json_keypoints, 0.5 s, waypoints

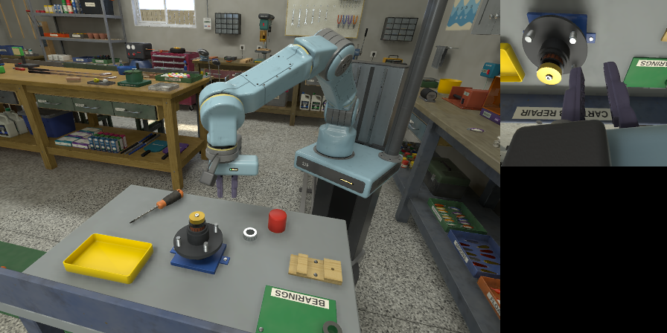R 704 67 172, 1 0 -100, -73 68 0, 20. Camera 1024 470 505, -63 -63 -46, -72 70 3
{"arm": {"points": [703.3, 66.4, 292.2, 718.6, 53.4, 172.3, 689.5, 80.4, 172.2]}}

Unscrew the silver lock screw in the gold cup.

{"arm": {"points": [765.9, 39.4, 274.2, 769.5, 20.2, 154.2, 763.8, 59.4, 154.3]}}
